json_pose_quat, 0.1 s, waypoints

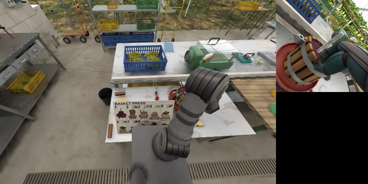R 363 -258 193, 22 -4 -98, 96 -18 22, 4, tips 14 30 104, 17 47 105, 3 47 105. Base. Camera 12 155 807, 58 -2 -82, -4 -100 0
{"arm": {"position": [0.363, -0.258, 0.193], "rotation": [0.084, 0.764, 0.636, 0.071], "gripper": 0.004, "thumb": [0.014, 0.030, 0.104], "index": [0.017, 0.047, 0.105], "middle": [0.003, 0.047, 0.105]}, "base": [0.000, 0.000, 0.000]}

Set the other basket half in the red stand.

{"arm": {"position": [0.379, -0.256, 0.178], "rotation": [0.129, 0.741, 0.655, 0.074], "gripper": 0.000, "thumb": [0.014, 0.045, 0.098], "index": [0.017, 0.038, 0.101], "middle": [0.004, 0.040, 0.102]}}
